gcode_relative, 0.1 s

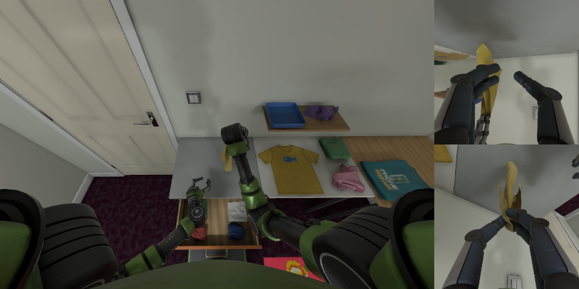R 566 -86 1114, 28 14 -95, -60 80 -6, 0, tips 0 -5 147, 12 7 148, -12 6 147. L 423 76 928, 81 -34 -48, 42 90 7, 24, tips 0 21 146, 12 -20 146, -12 -20 146. Base. Head 0 55. Camera 104 1 1760, 57 0 -82, 0 -100 0

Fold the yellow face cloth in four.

T1 G91 G1 X3.1 Y-0.3 Z0.5 A0.6 B-0.2 C-3.1 S0.2
T2 G91 G1 X9.5 Y-7.7 Z-3.1 A-0.8 B-0.5 C-0.7 S23.6
